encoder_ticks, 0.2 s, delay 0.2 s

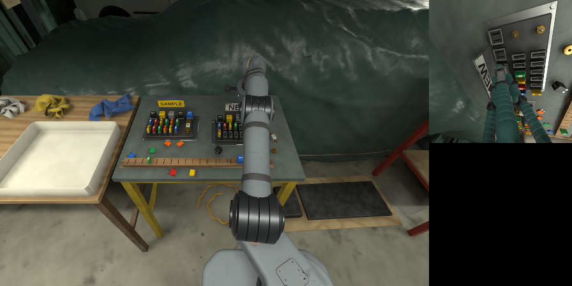R joints -30 35 69 28 -19 78 31, 798 31 99, 30 2 -95, -82 -51 -26, 25. Torso joints 785. Base. Head 0 49. Camera 18 169 757, 66 0 -75, 0 -100 0
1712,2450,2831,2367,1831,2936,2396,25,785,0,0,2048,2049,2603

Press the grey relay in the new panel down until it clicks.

1704,2440,2855,2343,1828,2898,2440,1,785,0,0,2048,2049,2603
